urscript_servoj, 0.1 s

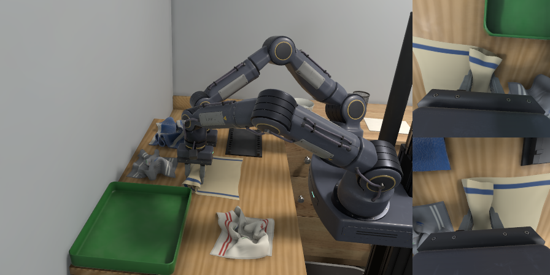R joints -22 57 -9 71 -14 59 -64, 569 -50 16, 0 0 -100, -100 1 0, 35. L joints 1 59 29 72 -48 68 -49, 571 74 17, 0 0 -100, 100 -1 0, 35. Torso joints 485. Base. Camera 418 1105 706, 10 -88 -46, -99 -13 2
servoj([-0.3851, 1.0028, -0.1488, 1.2370, -0.2476, 1.0243, -1.1203]) # right
rq_move(175) # right
servoj([0.0128, 1.0298, 0.5020, 1.2633, -0.8426, 1.1863, -0.8547]) # left
rq_move(175) # left
set_torso([0.485])
set_base([0.000, 0.000, 0.0000])

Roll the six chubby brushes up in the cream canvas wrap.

servoj([-0.3844, 1.0032, -0.1483, 1.2367, -0.2474, 1.0256, -1.1213]) # right
rq_move(178) # right
servoj([0.0130, 1.0284, 0.5015, 1.2709, -0.8436, 1.1813, -0.8505]) # left
rq_move(196) # left
set_base([0.000, 0.000, 0.0001])
